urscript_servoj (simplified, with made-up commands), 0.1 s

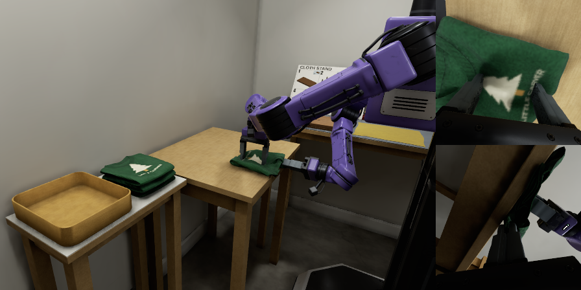R joints 31 19 68 94 -108 136 -70, 356 -47 736, 99 -11 -3, 10 69 72, 5. L joints 55 14 101 80 24 104 121, 477 -2 743, 0 0 -100, 100 -1 0, 80. Torso joints 735. Base. Camera 127 920 1149, 46 -82 -34, -87 -50 4
right: servoj([0.5344, 0.3359, 1.1811, 1.6399, -1.8799, 2.3655, -1.2139])
right: rq_move(242)
left: servoj([0.9669, 0.2393, 1.7626, 1.3961, 0.4222, 1.8123, 2.1163])
left: rq_move(38)
set_torso([0.735])
set_base([0.000, 0.000, 0.0000])

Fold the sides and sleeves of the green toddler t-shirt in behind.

right: servoj([0.5202, 0.3508, 1.2008, 1.6510, -1.8841, 2.3387, -1.3945])
right: rq_move(240)
left: servoj([0.9640, 0.2388, 1.7620, 1.3941, 0.4187, 1.8069, 2.1195])
set_base([0.000, 0.000, 0.0001])
